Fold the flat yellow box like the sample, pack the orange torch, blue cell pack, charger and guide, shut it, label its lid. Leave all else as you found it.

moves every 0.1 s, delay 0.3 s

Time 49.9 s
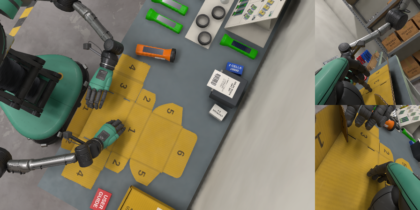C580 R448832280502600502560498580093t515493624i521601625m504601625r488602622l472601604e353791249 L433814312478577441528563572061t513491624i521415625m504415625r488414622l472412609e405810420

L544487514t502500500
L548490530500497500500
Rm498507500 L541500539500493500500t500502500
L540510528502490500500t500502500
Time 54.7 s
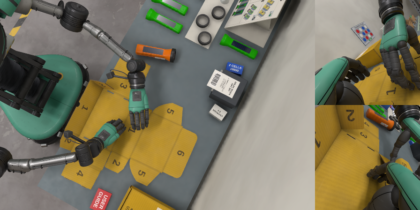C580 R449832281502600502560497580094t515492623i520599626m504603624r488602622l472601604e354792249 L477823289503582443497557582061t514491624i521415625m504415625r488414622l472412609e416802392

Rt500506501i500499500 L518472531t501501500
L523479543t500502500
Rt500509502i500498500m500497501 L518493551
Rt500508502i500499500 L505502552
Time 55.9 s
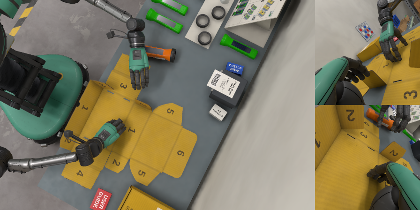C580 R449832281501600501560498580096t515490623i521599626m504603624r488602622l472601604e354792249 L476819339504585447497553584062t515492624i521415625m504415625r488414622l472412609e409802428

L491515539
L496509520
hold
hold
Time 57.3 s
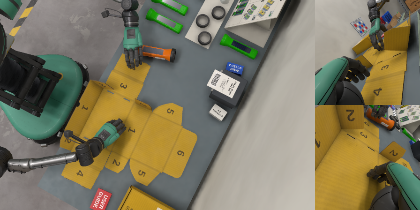C580 R449832281502600501560498580096t515490623i521600626m504602624r488602622l472601604e354792249 L471825357503587450497550587062t515492624i521415625m504415625r488414622l472412609e400800442

L501506499500501501500
L499510498
L496509492
L494503485
L496497485t501500501e502498501
L498490490
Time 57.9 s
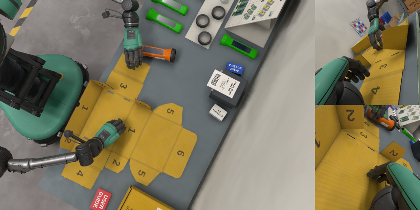C580 R449832281502600501560498580096t515490623i521600626m503602624r488602622l472601604e354792249 L470826356502587450497550587063t513492624i521415625m504415625r488414622l472412609e400801441

L498480491t505493501
L496472488t506490501
L493468481t508487501
L490469474t509485501
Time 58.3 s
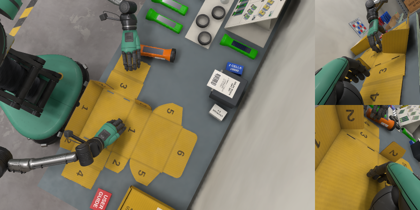C580 R449832281502600501560498580096t515489623i521600626m504602624r488602622l472601604e354792249 L469820353502587451498549587071t510501624i521415625m504415625r488414622l472412609e401799442

L487475468t510483501
L487483467t511481501
L495489485497500502500t512480500
L506497507494500502500t511484500
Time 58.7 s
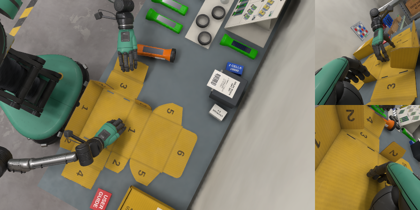C580 R449832281502600501560498580096t514489623i521600626m503602624r488602622l472601604e354792249 L465807345503588452498548588069t510499624i521415625m504415625r488414622l472412609e404795442

L515515526493501501500t504497500
L517536533494502500500t496508500e486512503
L517551534495503500500t494510500e487515498
L515550530495502500500t495508500e491515494
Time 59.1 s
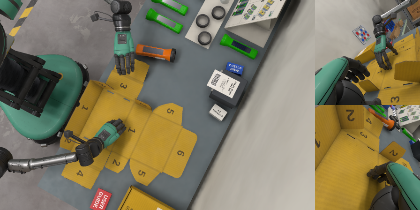C580 R449832281502600501560498580096t515490623i521600626m504603624r488602622l472601604e354792249 L466809349501585447498553585052t521482624i521415625m504415625r488414622l472412609e403796442

L507536511t497504500
L498517491t498503500
L492503481
L491497483500501500500t500501500
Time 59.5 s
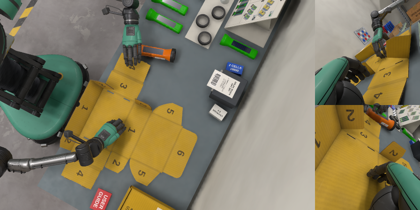C580 R449832281502600501560498580096t515489623i521600626m504602624r488602622l472601604e354791249 L470825357500581441500559581061t515491624i521415625m504415625r488414622l472412609e399802440

L493489485
L494481485500502501500
L494474483499504501500
L493470482498506500500
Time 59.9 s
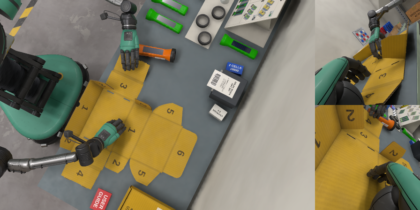C580 R449832281502600501560498580096t515489623i521600626m504602624r488602622l472601604e354791249 L466822351500581441501559581062t515492624i521415625m504415625r488414622l472412609e398803440

L491469479498508500500
L490469477498509500500
L488469472498509501500t501498500e516495487
L487471469498508501500e516495485
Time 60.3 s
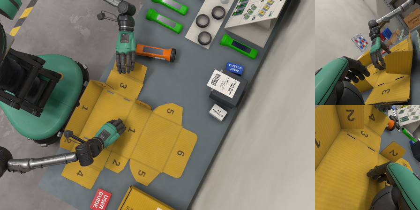C580 R449832281502600501560498580096t515489623i521600626m504602624r488602622l472601604e354791249 L462810344495580440508560579063t514493624i521415625m504415625r488414622l472412609e402802438

L485475465498509501500e516497481
L484479463499509501500t501497501
L483486461500509501500
L483491461500508500500
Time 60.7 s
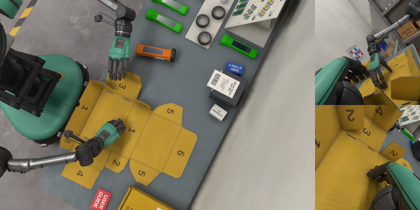C580 R449832281502600501560498580096t515489623i521600626m504602624r488602622l472601604e354791249 L455798332487578439518562576063t514493624i521415625m504415625r488414622l472412609e408800432

L484497461t502497500
L487498465499502500500
L495488483
R498516498 L505475505t501499500
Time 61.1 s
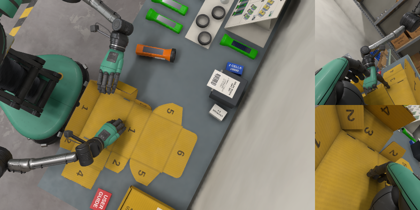C580 R449832281502600501560498580096t515489623i521600626m504602624r488602622l472601604e354791249 L448794319481579441524562575062t515492625i521415625m504415625r488414622l472412609e413800421

R496504497t500503501m500499501 L513469521
R491490497500500502500t500506501i500499499m500494501r500497500 L514474523501500500500t500503500i500497500m500497500r500498500l500498500
R477475502504501498500t501510501i500492500m501488501r500492500l500496502e477498480 L510497509506499499500t500510500i500492500m500492500r500492500l500494498
R463464508508502493500t501512500i500489499m501487500r500488500l501493503e460502472 L504520492512499497500t499516499i500487500m500487500r500487500l500490496
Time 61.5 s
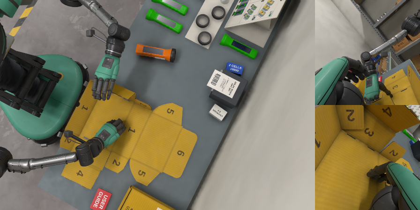C580 R448832280500600501560499580095t514492624i521601626m503604624r488602622l472601604e354791249 L449785320481578441525562574061t516490625i521415625m504415625r488414622l472412609e415798420

R453463510511503491500t500511500i500489500m500489500r500488500l501493503e448505471 L498536481515499496500t499514499i500491500m500487500r500487500l500490496
R451467508512503491500t500503500i500496500m500495500r500495500l500493503e445505475 L498538479516498496500i500492500l500493497
R450471504512503491500t500501500i500499500m500500501r500496500l500493502e440501477 L499539480516498496500t500503500
R448476501511503491500t501515499i500492500m500497500 L500540480516498496500
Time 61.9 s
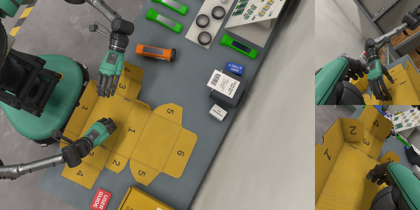C580 R436821283508599509562488578070t515504625i521589625m504589625r488590622l473595607e340792240 L451791318484586451526551582087t515504624i521403626m504402625r487402622l472402606e418795419

R446480496512503491500t500501500i500498500m500498500 L499539479516498495500
R446485492512503491500t500505500i500496500m500497500 L499539479516498495500
R452493489512503491500t499495500i500502500 L498538480516498495500e506496479
R462501489512503491500 L500538482515498496500e506495478
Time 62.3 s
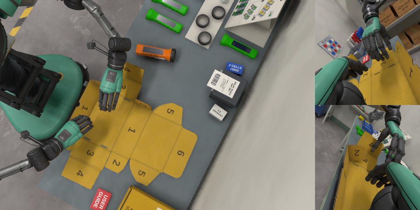C580 R414809284524594525562465570059t515511625i521584625m504586625r488586622l473588609e314791232 L451809310492596474526528593094t515507624i521399626m504399625r487398622l472401605e420794412

R477512489512503491500 L503535488515498496500e505495478
R491522488512503490500t500499500m500501500 L505530493515499496500
R506533486512504490500e490532515 L504518497510499497500
R515538487512504490500e501549521 L502507499
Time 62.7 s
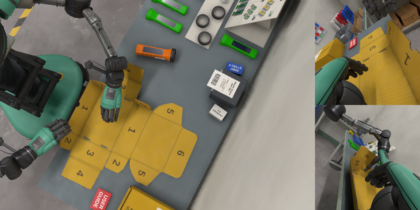C580 R401809281536586537560449562061t515509624i521585625m504585625r488586622l473588609e290781231 L451822305497600492524508597094t515507624i521399626m504399625r487398622l472401605e422793403

R514528492508503493500
hold
hold
hold
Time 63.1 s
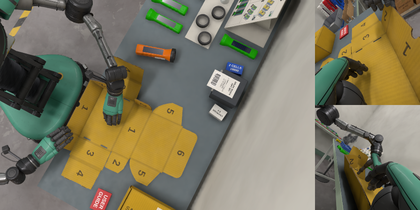C580 R406821276549573547554432549062t515508624i521585625m504586625r488586622l473588609e288795238 L452827304500600501524499597094t515507624i521399626m504399625r487398622l472401605e423792399

hold
hold
hold
L499499501
L498499501
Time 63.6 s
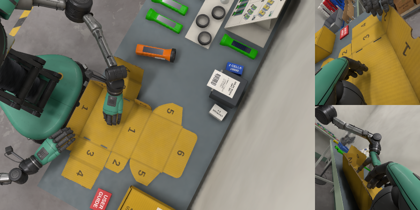C580 R406822276549574547555432549062t515508624i521585625m504586625r488586622l473588609e288796238 L452827305500600501524499597094t515507624i521399626m504399625r487398622l472401605e423792399

L498499501
hold
hold
L500501500
L500506500
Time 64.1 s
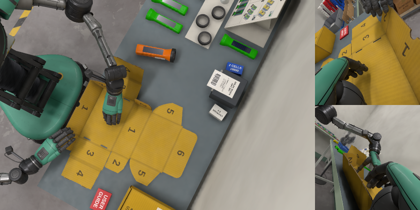C580 R406822276549574547555432549062t515508624i521585625m504586625r488586622l473588609e288795238 L452827305500600501524499597094t515507624i521399626m504399625r487398622l472401605e423792400

R501499499500499500500 L500513500
R509493494499495501500 L500520500
R518485489499491501500 L500522500
R526479490499488501500 L500517501
R530480497499487501500 L500516502
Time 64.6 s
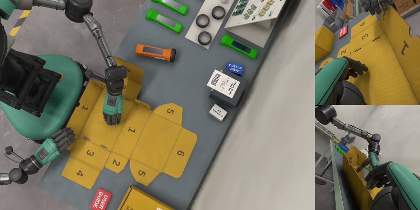C580 R406821276549574547554432550062t515508624i521585625m504586625r488586622l473588609e290796237 L452830305500600501524499597094t515507624i521399626m504399625r487398622l472401605e422793400

R532483507499487501500 L501516502m500498502
R531486517499488501500
R526491525499491501500 Lm499497502
R521496530499494501500t498504500 Lt500498501i500500499m499496502
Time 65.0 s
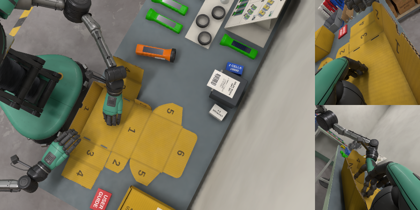C580 R417813275538575554544434561064t516506624i521585625m504586625r488586622l473588609e308799237 L452831304500600498524501597094t515509624i521399626m504401624r487398622l472401605e422794400

R513503534500497500500t497507500e515504506
R506508538t499511500 Lt500497501m499495502
R498514535t500511500 Li500499500m499494502
R493515527t501507500
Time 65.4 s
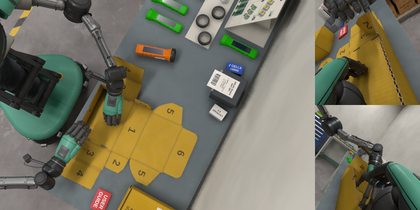C580 R424811285531577556539436566069t514502624i521585625m504586625r488586622l473588609e321801239 L452831304500600498524502597093t515509624i521400625m504402624r487398622l472401605e422794400

R493512515 Lm499494502
R498505503t502502500
R506493480t502500501
R511484460t502499501
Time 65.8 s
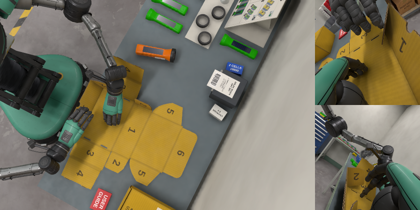C580 R422815297532576557539435566058t513512624i521585625m504586625r488586622l473588609e319804241 L452831305500600498524502597093t515507625i521398625m504400625r487398622l472401605e422794400

R502486447500503500500t502497501 Lm499494501
R491497447500507500500t501496500e478488488
R503509452499510502500e487491492 Lt500499500m498493501
R526514459497511504500e511495498
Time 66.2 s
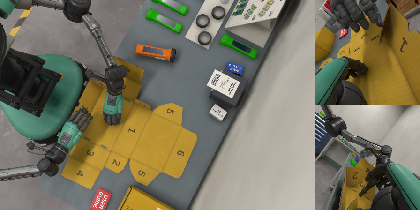C580 R424811288532576556539435566058t515512625i521585625m504586625r488586622l473588609e319802239 L452831305500600497524502597093t515507625i521398625m504400626r487398622l472401605e421794401

R543517464496512505500t499499500e528498503
R546518465495513505500e531497504 Lm499492501
R546518464495513504500e533495505
R545517463494513504500
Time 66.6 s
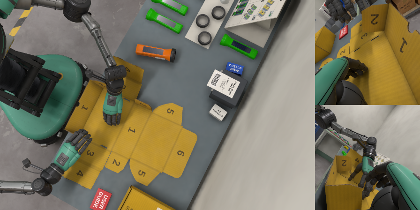C580 R429815268537579549551439561062t515509625i521585625m504586625r488586622l473588609e320799238 L452831305500600497524503597093t515508624i521398625m504400626r487398622l472401605e421794401

R545518464494513505500 Lm498492500
R543517466495512505500
R529512478496508503500 Lm498491500
R514505490
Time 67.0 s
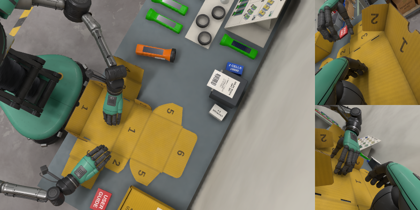C580 R444821255540584538563445556062t515508625i521585625m504586625r488586622l473588609e334797240 L452831305500600497524502597093t515507624i521398625m504400626r487398622l472401605e422794401

R504502498
hold
Lm498491500
hold
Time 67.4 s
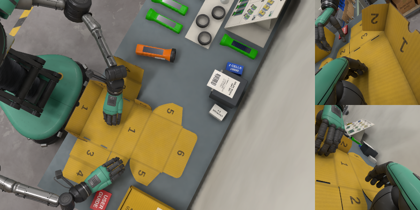C580 R453825247540587531569450552062t515508625i521585625m504586625r488586622l473588609e341795242 L452831305500600498524502597093t515507624i521398625m504400625r487398622l472401605e422794400

hold
R504503498 Lt501500500m498490500
R504504498
hold
hold
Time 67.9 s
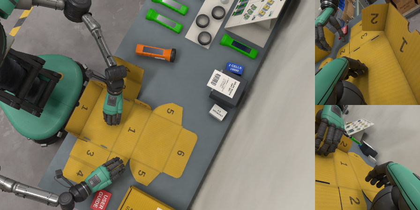C580 R454825247540587530569450552062t515508625i521585625m504586625r488586622l473588609e341795242 L452831305500600498524502597093t515507624i521398625m504399625r487398622l472401605e422794400

Lm498492500
R502502499
Lm499496500
R503507499 Lm499498501
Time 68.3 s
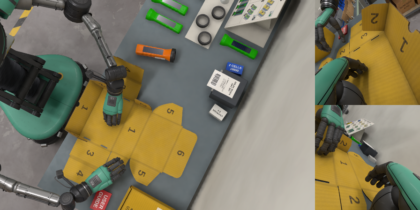C580 R454825247540587531569450552062t515508625i521585625m504586625r488586622l473588609e341795242 L452831304500600498524502597096t515508624i521398625m503394625r487398622l472401605e422794400

R503511501 Lm499500501
R506511508 Lt500498501m500501502
R509505514 Lm500502502
R508499513 Lt501497501m500503502
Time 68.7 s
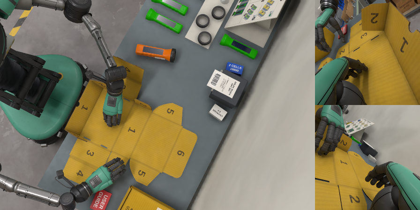C580 R454827247540587531569450552062t515508625i521585625m504586625r488586622l473588609e342795243 L452831304500600498524501597096t515509624i521399625m503393624r487398622l472401605e422794400

R506493509501500500500t503503500 Lt501497501i500501501m501501502
R506484507t506507500 Lt500493502i500503501m501503501
R507476510t507510501 Lt500488503i500506502m501504501
R509472517t508513501e502490496 Lt500481503i500509501m501506501
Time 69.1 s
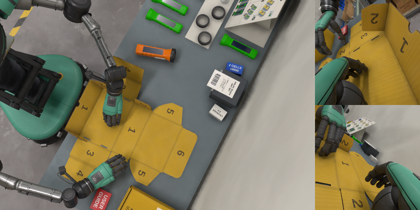C580 R456826250539587530570451552071t510500624i521585625m504586625r488586622l473588609e343795244 L452831304500600498524502597096t515509624i521399626m503394625r487398622l472401605e422794400

R510474520t509515500 Lt500480503i500509501
R504482507503500498500t510517500
R495494487504500497500t510517500 Lt500483503i500507502
R491512475506500494500t508511500 Lt501485502i500505501
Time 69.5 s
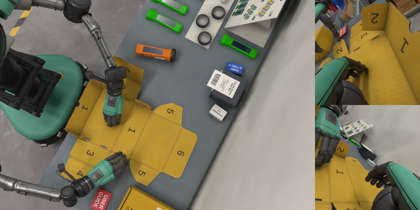C580 R458815254540587529569451552070t510501624i521585625m504586625r488586622l473588609e343791242 L452831304500600499523501597095t515507624i521401626m503393624r487398622l472401605e422794400

R491524475508500491500t500499501 Lt500488502i500504501
R491535479509500490500t496493501 Lt500488502
R493534482508500491500t495492500 Lt500488502
R499524495505500494500 Lt500489502m500506502
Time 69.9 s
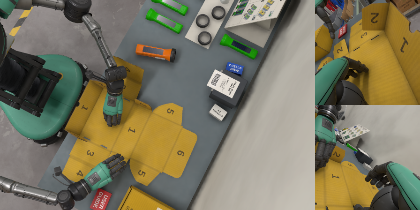C580 R454818247548580537564440548055t520515624i521585625m504586625r488586622l473588609e341795242 L452831305500600499523501597094t515506625i521402626m504393624r487398622l472401605e422794400

R507511511 Lt500490502i500503501
R511501519t499499500 Lt500491502
R511497519 Lm500505501
R514487517496501505500e504491494 Lt500488502i500503500
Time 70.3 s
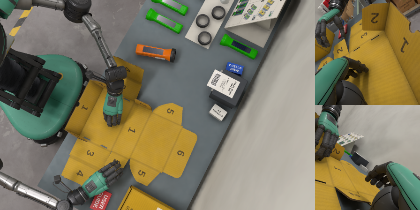C580 R454826246553574541559432544062t516509624i521585625m504586625r488586622l473588609e341801246 L452831304500600499523501597094t515506625i521402626m504393625r487398622l472401605e422794400

R518476518493500510500 Lt500485502i500505500m500506501
R521473525493500509500 Li500505501
R521481535 Lt500486502i500504501
R521496541 Lt500488502i500503501
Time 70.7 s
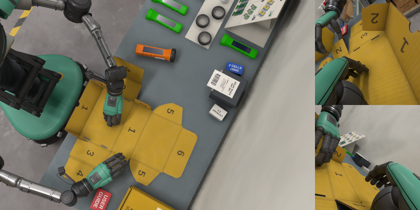C580 R459821254549579537563439547063t515507624i521585625m504586625r488586622l473588609e343797245 L452831304500600499523501597094t515507625i521402626m503394624r487398622l472401605e422794400

R521509540t501503500 Lt500490502m501505501
R517522533 Lt500491502i500502501
R513528524 Lt500492501i500501500
R508524513 Li500501500
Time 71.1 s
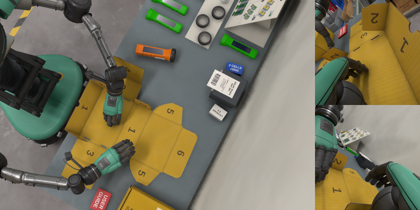C580 R466817268545582535566443549064t514506624i521585625m504586625r488586622l473588609e349796248 L452831304500600499523501597094t515507625i521402626m503393624r487398622l472401605e422794400

R504511504t501502501 Lt500489502i500503500
R497490489e495494490 Lt500486503i500503500m500506502
R491474476 Lt500487503i500501500m500505502
R485472460t500499500
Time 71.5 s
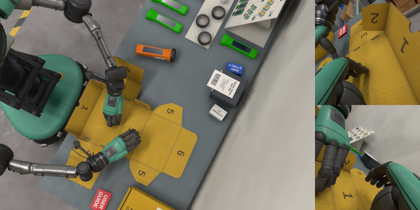C580 R469824275546582535566443549061t515510625i521585625m504586625r488586622l473588609e351799253 L452831304500600499523501597093t515507624i521404627m504394624r487398622l472401605e422794400

R479484453t500498500 Lt500484502i500503500m501506501
R467498454 Lt501479503i500506501m501508502
R456505462e458504478 Lt501477503
R449510467500500501500e451504478 Lt501478503
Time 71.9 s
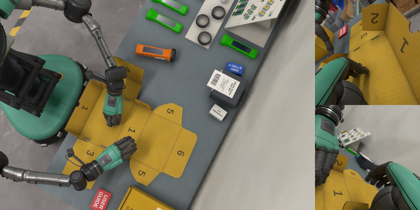C580 R463815262546582535566442549061t515509625i521585625m504586625r488586622l473588609e346795245 L452831304500600499523501597092t515507625i521405627m503394625r487398622l472401605e422794400

R449511468499500502500e451500481 Lt500480502
R451514468498500504500
R452515468496500506500
R452518468497499506500
